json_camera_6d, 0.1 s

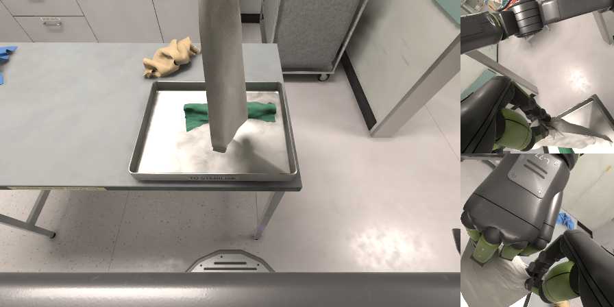R -11 -273 270, -4 58 81, -100 -1 -5, 0, tips 16 34 125, 25 48 125, 7 49 126, -10 43 56, -22 42 51. L -12 -199 229, 3 46 89, -100 7 -1, 0, tips 14 -34 125, 25 -47 125, 7 -49 126, -10 -43 56, -22 -41 51. Base. Head 0 58. Camera 1326, 0 -53 -85
{"right": {"position": [-0.011, -0.273, 0.270], "rotation": [0.021, 0.815, -0.580, -0.999, -0.007, -0.046], "gripper": 0.000, "thumb": [0.016, 0.034, 0.125], "index": [0.025, 0.048, 0.125], "middle": [0.007, 0.049, 0.126], "ring": [-0.010, 0.043, 0.056], "little": [-0.022, 0.042, 0.051]}, "left": {"position": [-0.012, -0.199, 0.229], "rotation": [0.068, 0.883, -0.465, -0.997, 0.073, -0.007], "gripper": 0.000, "thumb": [0.014, -0.034, 0.125], "index": [0.025, -0.047, 0.125], "middle": [0.007, -0.049, 0.126], "ring": [-0.010, -0.043, 0.056], "little": [-0.022, -0.041, 0.051]}, "base": [0.000, 0.000, 0.000], "head": [0.000, 1.013]}

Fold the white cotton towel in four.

{"right": {"position": [-0.029, -0.268, 0.281], "rotation": [0.016, 0.815, -0.580, -0.999, -0.011, -0.043], "gripper": 0.000, "thumb": [0.018, 0.066, 0.111], "index": [0.019, 0.034, 0.119], "middle": [0.004, 0.035, 0.117], "ring": [-0.011, 0.044, 0.055], "little": [-0.021, 0.041, 0.051]}, "left": {"position": [-0.031, -0.194, 0.241], "rotation": [0.069, 0.882, -0.466, -0.997, 0.074, -0.007], "gripper": 0.000, "thumb": [0.018, -0.066, 0.111], "index": [0.019, -0.034, 0.119], "middle": [0.004, -0.035, 0.117], "ring": [-0.010, -0.043, 0.056], "little": [-0.021, -0.041, 0.051]}, "base": [0.000, 0.000, 0.000], "head": [0.000, 1.012]}
